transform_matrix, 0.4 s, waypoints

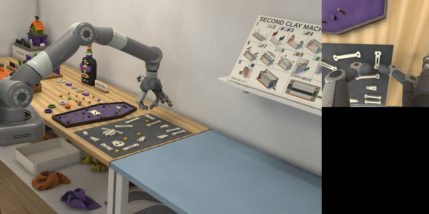R 744 72 54, -1 0 -100, 98 18 -1, 16, tips 0 -22 158, 30 124 157, 0 18 160, -30 124 157. Base. Camera -275 -1666 786, 50 80 -34, 86 -51 7
matrix: -0.179 0.984 -0.014 0.744 0.984 0.179 -0.001 0.072 0.002 -0.014 -1.000 0.054; gripper: 0.016; thumb: 0.000 -0.022 0.158; index: 0.030 0.124 0.157; middle: 0.000 0.018 0.160; ring: -0.030 0.124 0.157
base: 0.000 0.000 0.000

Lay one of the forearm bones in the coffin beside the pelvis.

matrix: -0.179 0.984 -0.002 0.754 0.984 0.179 -0.001 0.068 -0.001 -0.002 -1.000 0.035; thumb: 0.000 -0.021 0.158; index: 0.030 0.125 0.158; middle: 0.000 0.019 0.160; ring: -0.030 0.125 0.158
